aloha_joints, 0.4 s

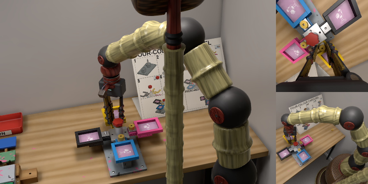R joints -35 10 26 87 0 57 62, 500 331 106, 0 -1 -100, 46 89 -1, 32. Torso joints 121. Camera -799 341 1059, 84 -7 -54, -11 -99 -5
[-0.614, 0.168, 0.461, 1.523, -0.002, 0.991, 1.087, 0.24, 0.121]

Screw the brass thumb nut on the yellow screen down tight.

[-0.611, 0.171, 0.461, 1.520, 0.002, 0.992, 0.121, 0.14, 0.121]
